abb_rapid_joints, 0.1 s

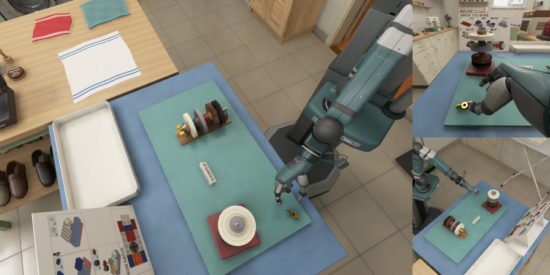R joints -1 -2 133 -4 55, 560 47 937, 41 50 -76, 77 -64 0, 31, tips 15 15 124, 15 78 126, 6 43 74. Torso joints 468. Base. Camera 820 -23 1647, -31 -34 -89, -67 74 -4
MoveAbsJ [-1.2,-1.6,132.8,-3.9,54.8], vmax, fine, tool0;
g_MoveTo 30.6;
Set_thumb [15.3,15.0,124.0];
Set_index [15.1,78.0,125.5];
Set_middle [6.1,43.2,74.3];
Set_torso [467.9];
Set_base [0.0,0.0,0.0];

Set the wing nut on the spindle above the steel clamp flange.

MoveAbsJ [-2.5,0.1,134.6,-7.5,55.3], vmax, fine, tool0;
g_MoveTo 30.8;
Set_thumb [14.8,14.3,123.8];
Set_index [15.2,78.0,125.5];
Set_middle [6.6,44.0,74.1];
Set_base [-0.1,0.0,0.0];
